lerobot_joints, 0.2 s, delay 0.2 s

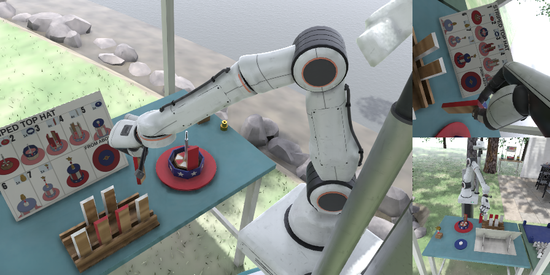R joints -38 12 119 -79 36 50, 576 247 1010, 21 -41 -89, 90 44 1, 0, tips 21 53 176, 23 80 178, 9 64 89, -15 60 80, -31 59 72. Torso joints 573. Base. Camera -168 661 1857, 53 -51 -68, -66 -75 4
{"j1.pos": -38.2, "j2.pos": 12.3, "j3.pos": 119.5, "j4.pos": -78.7, "j5.pos": 36.2, "j6.pos": 50.3, "grip.pos": 0, "thumb_x.pos": 21.4, "thumb_y.pos": 52.5, "thumb_z.pos": 176.4, "index_x.pos": 22.8, "index_y.pos": 79.7, "index_z.pos": 178.0, "middle_x.pos": 9.4, "middle_y.pos": 64.0, "middle_z.pos": 89.1, "ring_x.pos": -14.6, "ring_y.pos": 60.1, "ring_z.pos": 79.6, "little_x.pos": -31.1, "little_y.pos": 59.3, "little_z.pos": 72.3, "t1.pos": 572.9, "forward.pos": 0.0, "left.pos": 0.0, "turn_left.pos": 0.0}

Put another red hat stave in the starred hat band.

{"j1.pos": -23.3, "j2.pos": 3.6, "j3.pos": 129.7, "j4.pos": -82.9, "j5.pos": 7.2, "j6.pos": 46.1, "grip.pos": 0, "thumb_x.pos": 22.6, "thumb_y.pos": 71.3, "thumb_z.pos": 170.3, "index_x.pos": 25.6, "index_y.pos": 62.3, "index_z.pos": 171.6, "middle_x.pos": 9.4, "middle_y.pos": 63.9, "middle_z.pos": 88.8, "ring_x.pos": -15.0, "ring_y.pos": 60.6, "ring_z.pos": 79.0, "little_x.pos": -30.4, "little_y.pos": 59.2, "little_z.pos": 72.4, "t1.pos": 572.9, "forward.pos": -0.1, "left.pos": 0.1, "turn_left.pos": 0.0}
